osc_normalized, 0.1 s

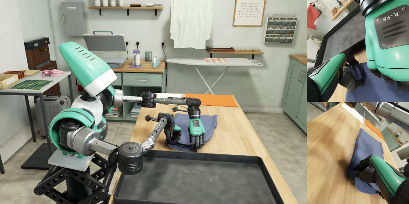R 472 74 172, 1 3 -100, 31 95 3, 0, tips 15 50 123, 22 62 126, 4 60 126, -13 54 122, -28 56 109. L 593 51 176, -1 11 -99, -17 98 11, 40, tips 15 -19 125, 22 -72 126, 4 -76 126, -13 -76 123, -29 -75 110. Base. Camera 482 -1138 879, -7 93 -37, 100 8 0

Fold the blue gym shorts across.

[0.000, 0.000, 0.000, 0.000, 0.000, 0.000, 1.00, 0.000, 0.000, 0.000, 0.000, 0.000, 0.000, 0.000, 0.000, 0.000, 0.000, 0.000, 0.000, 0.000, 0.000, 0.000, -0.005, 0.000, 0.016, -0.021, 0.005, -0.001, -0.03, 0.000, 0.000, 0.000, 0.000, 0.000, 0.000, 0.000, 0.000, 0.000, 0.000, 0.000, 0.000, 0.011, -0.015, -0.004, 0.000, 0.000, 0.000]
